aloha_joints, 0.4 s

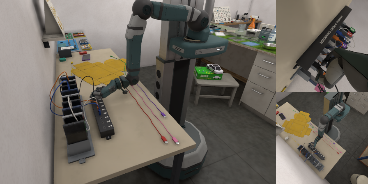R joints 90 72 105 -77 -86, 27 -619 68, -60 -78 -18, 80 -60 -4, 5, tips 17 33 106, 18 62 108, 7 44 71. Torso joints 685. Base. Camera 870 -692 556, -79 33 -51, 38 92 0
[1.572, 1.255, 1.830, -1.346, -1.494, 0.05, 0.017, 0.033, 0.106, 0.018, 0.062, 0.108, 0.007, 0.044, 0.071, 0.685, 0.000, 0.000, 0.000]

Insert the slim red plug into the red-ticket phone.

[1.572, 1.252, 1.848, -1.362, -1.496, 0.06, 0.017, 0.031, 0.106, 0.018, 0.063, 0.108, 0.007, 0.043, 0.074, 0.685, 0.000, 0.000, 0.000]
